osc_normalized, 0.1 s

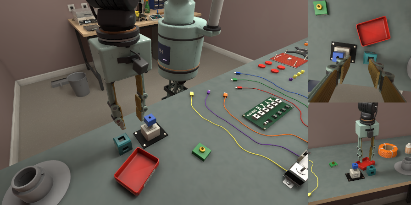R 589 434 136, 1 1 -100, 100 -2 1, 54. Camera 718 767 487, -42 -64 -64, -83 56 -1

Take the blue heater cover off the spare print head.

[-0.112, 0.005, 0.004, 0.000, 0.000, 0.000, 0.39]
